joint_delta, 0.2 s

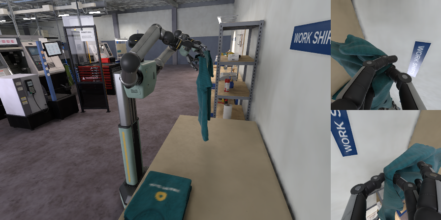R joints 127 56 -71 119 -82 -2 -40, 557 -184 726, 82 29 -49, -46 -17 -87, 0, tips 0 -8 143, 23 78 145, 0 5 144, -23 78 145. L joints 149 58 -98 121 -68 3 -37, 555 192 724, 82 -29 -50, 47 -17 87, 0, tips 0 -8 139, 23 15 139, 0 -18 152, -23 12 140. Torso joints 872. Base. Camera 686 -1312 822, -29 88 -36, 95 30 -3

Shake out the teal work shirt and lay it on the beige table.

Rt500525484i500501500m500463471r500499500 L500501500500500500500500t500484487i500500499m500536484r500502498
